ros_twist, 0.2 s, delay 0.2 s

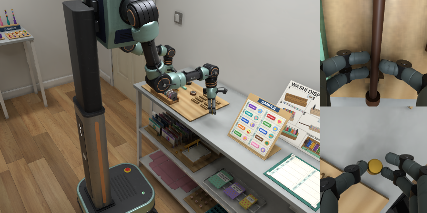R 504 -269 91, 12 -17 -98, -73 -68 2, 21, tips 0 -17 147, 12 25 147, -12 18 147. L 510 215 25, 0 0 -100, -100 -10 0, 11, tips 0 15 130, 12 -13 131, -12 -13 131. Base. Camera -451 -1199 943, 46 70 -55, 85 -52 4

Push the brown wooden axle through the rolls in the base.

right_twist: {linear: {x: -0.078, y: 0.231, z: -0.007}, angular: {x: 1.17, y: 0.42, z: -0.30}}
right_gripper: {position: 0.017}
right_thumb: {thumb_x: 0.000, thumb_y: 0.000, thumb_z: 0.000}
right_index: {index_x: 0.000, index_y: 0.000, index_z: 0.000}
right_middle: {middle_x: 0.000, middle_y: 0.000, middle_z: 0.000}
left_twist: {linear: {x: 0.000, y: 0.000, z: 0.000}, angular: {x: 0.00, y: 0.00, z: 0.00}}
left_gripper: {position: 0.007}
left_thumb: {thumb_x: 0.000, thumb_y: -0.012, thumb_z: 0.001}
left_index: {index_x: 0.000, index_y: -0.009, index_z: -0.004}
left_middle: {middle_x: 0.000, middle_y: -0.007, middle_z: -0.004}
cmd_vel: {linear: {x: 0.000, y: 0.000}, angular: {z: 0.00}}
